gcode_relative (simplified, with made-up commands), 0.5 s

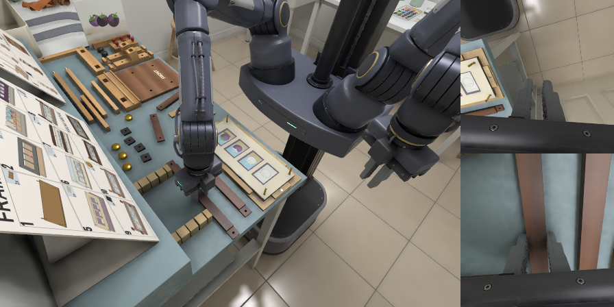R 523 42 14, 0 0 -100, -100 1 0, 23. L 305 329 215, 1 0 -100, 35 94 0, 13. Base. Camera 742 344 634, -47 -44 -77, -74 67 7

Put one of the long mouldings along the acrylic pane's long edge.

T1 G91 G1 X-2.1 Y-0.2 Z42.4 A0.0 B0.0 C0.0 S12.8
